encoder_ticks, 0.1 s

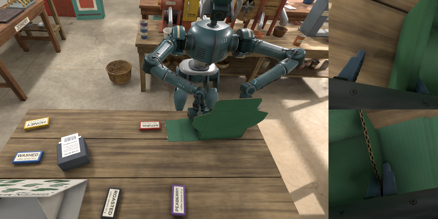R joints 92 31 -107 97 71 -65 68, 531 -106 18, 34 4 -94, 9 -100 -1, 3. L joints 104 36 -121 109 -109 62 -94, 493 157 25, 36 4 -93, 10 -100 -1, 65. Torso joints 313. Base. Camera 1143 -341 828, -68 5 -73, 2 100 5
3096,2396,835,3153,2853,1305,2823,3,3236,2456,670,3293,806,2753,973,65,313,0,0,2048

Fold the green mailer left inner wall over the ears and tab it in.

3081,2391,821,3145,2832,1315,2835,0,3228,2455,680,3286,807,2750,971,65,312,0,0,2048
